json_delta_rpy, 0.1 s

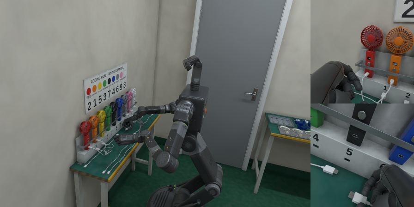R 551 -129 22, 3 29 -96, 100 -4 2, 4, tips 18 33 106, 18 60 108, 7 43 66, -10 41 59, -21 40 54. L 435 260 162, 68 -32 -67, -65 -68 -34, 9, tips 17 -30 107, 18 -65 108, 7 -44 74, -10 -40 66, -21 -39 59. Base. Camera -187 1497 1023, 27 -88 -38, -95 -32 7

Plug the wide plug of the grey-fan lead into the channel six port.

{"right": {"position": {"x": -3.6, "y": -1.2, "z": 2.6}, "rotation": {"roll": 0.7, "pitch": -0.8, "yaw": -4.0}, "grip": 0.02}, "left": {"grip": 0.09}}
